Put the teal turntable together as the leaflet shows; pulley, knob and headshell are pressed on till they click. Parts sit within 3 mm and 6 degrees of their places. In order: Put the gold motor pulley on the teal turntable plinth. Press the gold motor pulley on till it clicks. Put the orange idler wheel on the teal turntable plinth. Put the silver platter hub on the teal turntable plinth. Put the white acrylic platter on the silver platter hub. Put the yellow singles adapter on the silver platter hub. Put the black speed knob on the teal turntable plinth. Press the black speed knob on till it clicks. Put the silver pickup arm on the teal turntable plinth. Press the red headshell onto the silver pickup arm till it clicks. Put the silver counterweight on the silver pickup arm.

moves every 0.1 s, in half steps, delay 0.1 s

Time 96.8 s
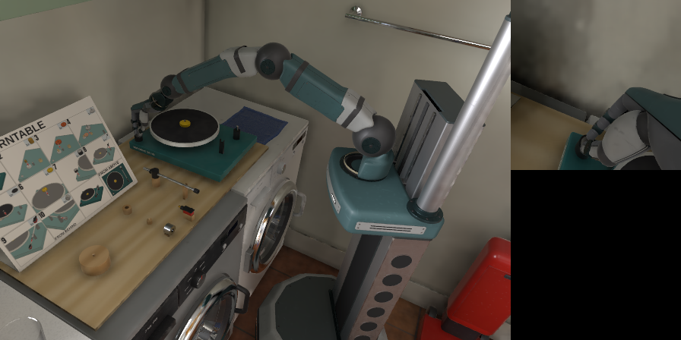C537 R418679538483597482423499563000t515537624i516557626m506544574e524591503

R498526500
R500506500t499500501
R500486500
R500476500500500500500
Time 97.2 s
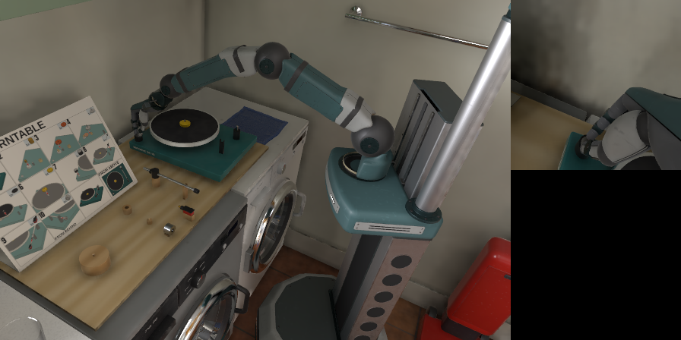C537 R418679538485597481423500563000t515538624i516556626m506544574e524590503

R502478502
hold
Rt500500499
hold
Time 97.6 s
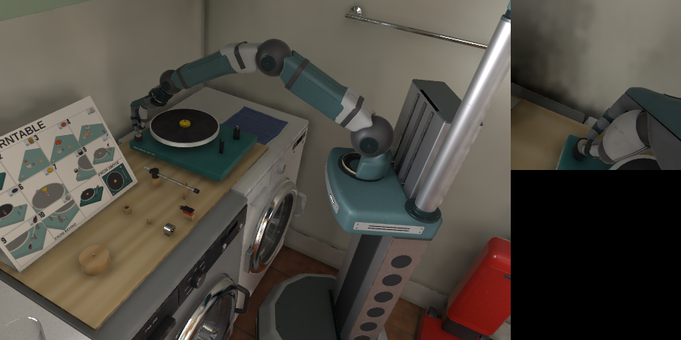C537 R418675538485597481423500563000t515537625i516556626m506544574e525588503

hold
Rt500491500i499509500
Rt500483500i499517500
hold
